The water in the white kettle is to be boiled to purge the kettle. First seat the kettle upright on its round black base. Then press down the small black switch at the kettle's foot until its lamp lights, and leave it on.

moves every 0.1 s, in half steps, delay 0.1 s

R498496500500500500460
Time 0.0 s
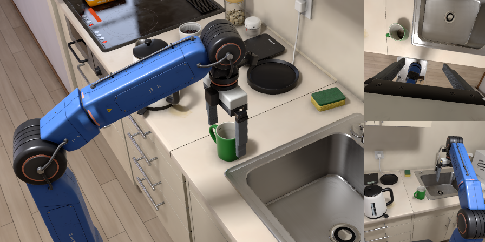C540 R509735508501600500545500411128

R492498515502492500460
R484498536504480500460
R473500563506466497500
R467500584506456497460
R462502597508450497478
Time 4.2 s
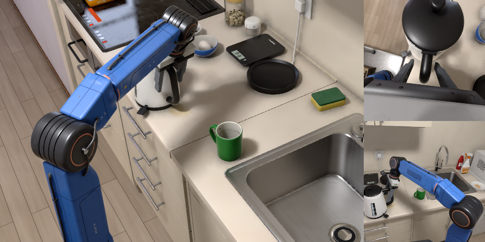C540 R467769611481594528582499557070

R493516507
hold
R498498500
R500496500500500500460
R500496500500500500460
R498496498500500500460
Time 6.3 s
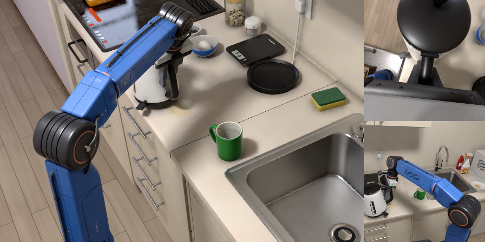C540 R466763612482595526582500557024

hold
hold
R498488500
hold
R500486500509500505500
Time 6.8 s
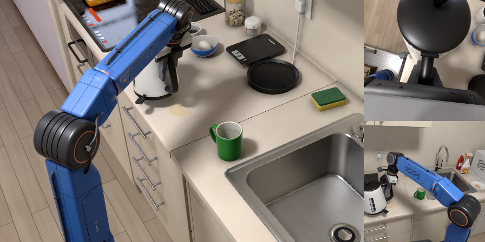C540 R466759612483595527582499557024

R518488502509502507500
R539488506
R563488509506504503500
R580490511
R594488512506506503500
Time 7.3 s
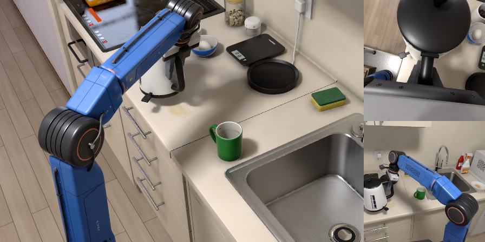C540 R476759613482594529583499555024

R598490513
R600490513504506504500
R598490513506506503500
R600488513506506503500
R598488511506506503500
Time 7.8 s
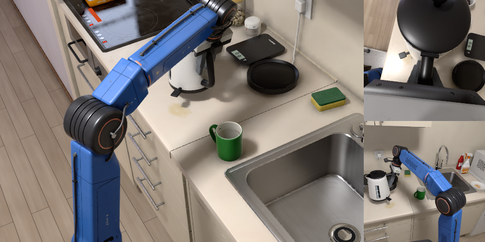C540 R501759617482594530586500551024

R598490513
R598490513506506503500
R600488515506506503500
R598490513506506501500
R598492513506506501500
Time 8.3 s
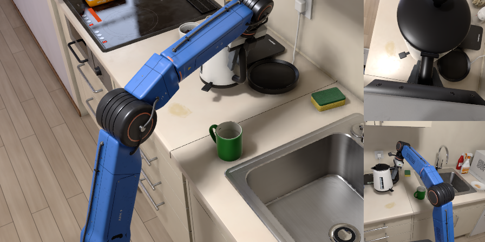C540 R527759620483594530588501548024

R598492513506506503500
R600494513506506503500
R598496513506506503500
R588498512
R576500512506502501500
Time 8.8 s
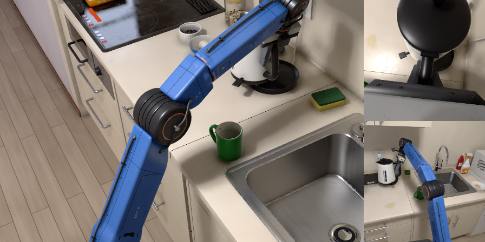C540 R553760623484594531590501543024

R555500508504502502500
R535496506
R515492504
R504488502
hold
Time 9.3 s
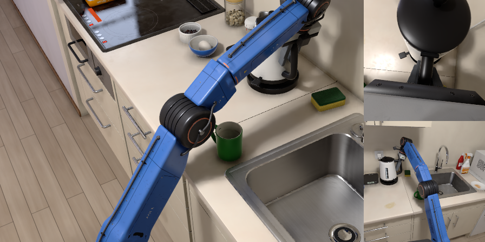C540 R564762624485594531591501542024

R498486500508502503500
R498488500
hold
R498488498
R500496498
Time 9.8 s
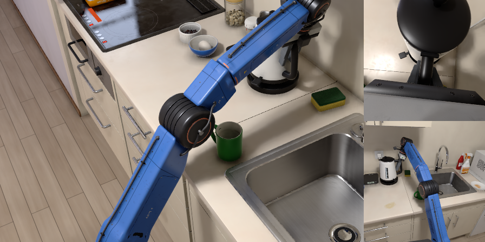C540 R564762624485594531591501541024

R502504498
R502508498
R500508498
R498504500
R496502500
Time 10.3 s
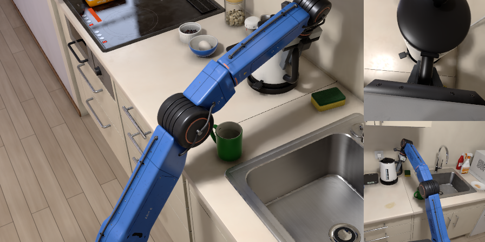C540 R565767624485594531591501541024

R496498498
hold
hold
hold
R496504502498500500530
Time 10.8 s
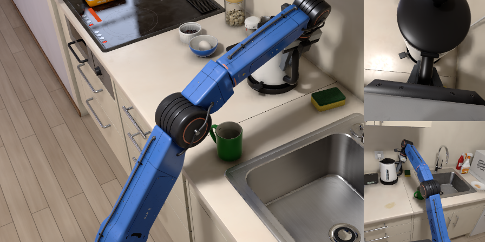C540 R565767624485593533591500541024

hold
hold
hold
R498496496
R506494479
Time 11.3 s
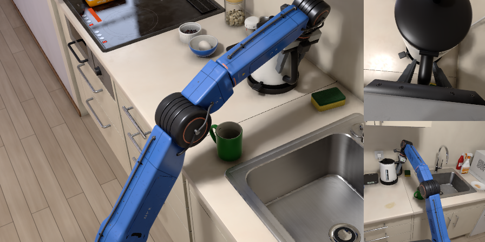C540 R565768624485594532591500541054

R515490458
R529484434
R533484420500500498460
R527486413498504498460
R505488421498510498460
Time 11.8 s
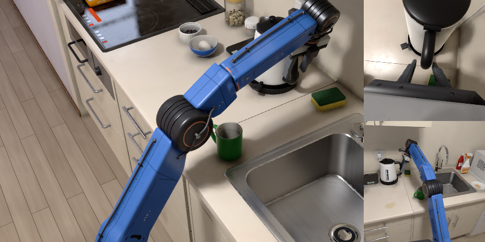C540 R571766610486594532591500541054

R466494445496524498500
R428504472494536499460
R405510498494542497479
R407518516494544497500
R418522537494546499500
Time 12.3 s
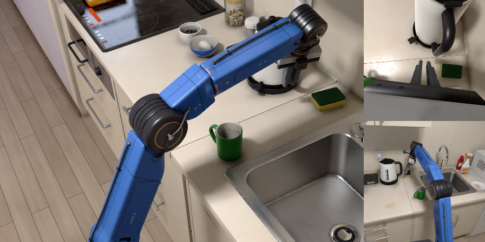C540 R558768601495595532599500516014

R429524552492548501500
R441526563492546501500
R449524564494542501500
R464520552496532500500
R476510537498522500500
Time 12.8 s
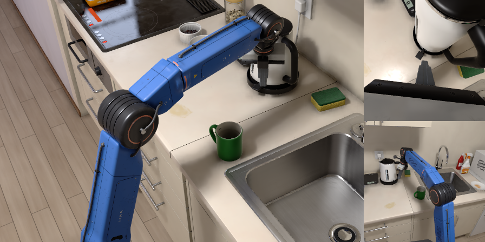C540 R542775615506596526597500477000

R486502520
R493500507500504500500
hold
hold
hold
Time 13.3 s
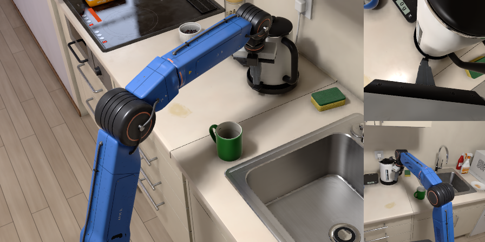C540 R540776619508597525595500470000

hold
R498496500
R498502500
R496516498
R496526498
R496526498
R498522500
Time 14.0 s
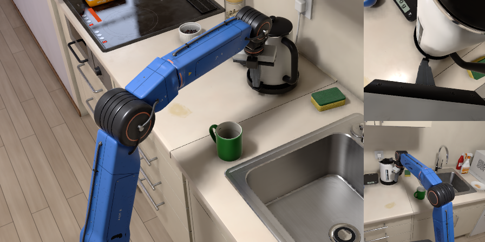C540 R540780619508597525595500470000

R498520500
R498516500
R498506498
R498500498
hold
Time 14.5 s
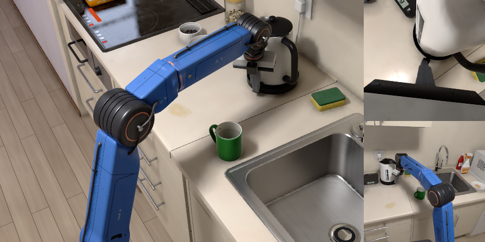C540 R540784619508596525595500470000

hold
R498480496
R495458494500500500540
R491430489500500500540
R484418480500500500540
R472414463500500500540
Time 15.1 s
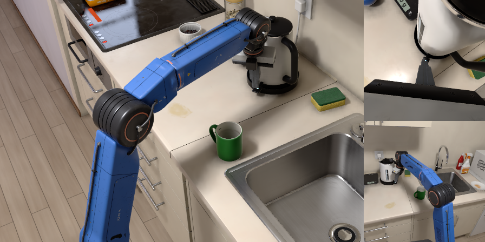C540 R539775617508596525595500470000

R462420452500500500540
R462428448500500500540
R464436450500500500540
R472452461498500500540
R479466472498500500540
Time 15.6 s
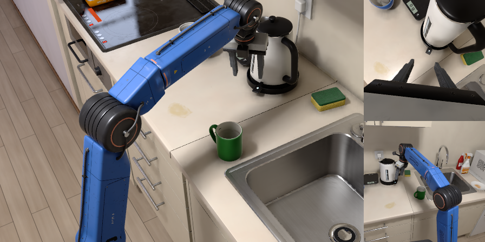C540 R530758606508596525595500470093

R491482487498500500533
hold
R498498500
hold
hold
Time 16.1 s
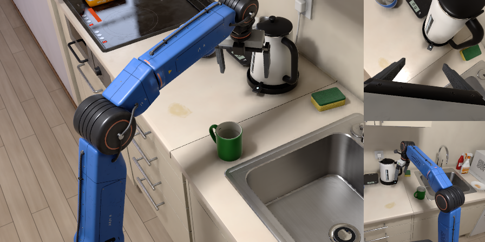C540 R528755603508597524595499470128

hold
hold
hold
hold
hold
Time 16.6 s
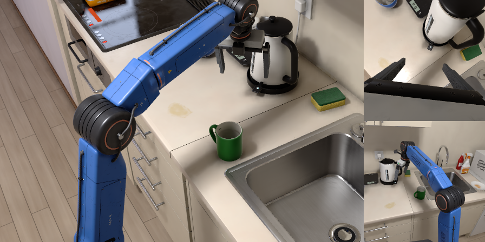C540 R528755603508597524595499470128

hold
hold
hold
hold
hold
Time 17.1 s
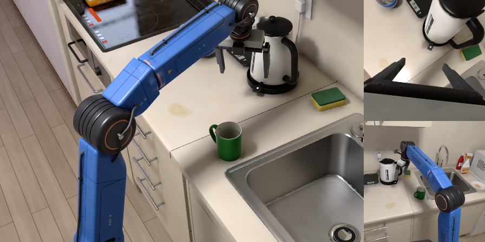C540 R528755603508597524595499470128

done
